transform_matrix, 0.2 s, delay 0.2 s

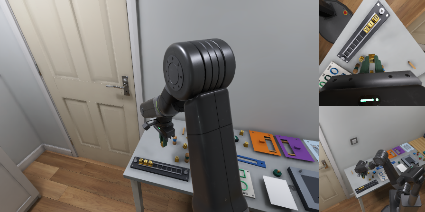R 289 429 916, 0 0 -100, 21 98 0, 14. Base. Camera -107 65 1506, 58 58 -57, 71 -71 0
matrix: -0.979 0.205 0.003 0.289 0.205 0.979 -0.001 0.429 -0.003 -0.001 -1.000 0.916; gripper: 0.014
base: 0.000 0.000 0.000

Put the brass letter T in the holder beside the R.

matrix: -0.569 0.822 0.004 0.220 0.822 0.569 -0.008 0.415 -0.009 -0.001 -1.000 0.866; gripper: 0.000
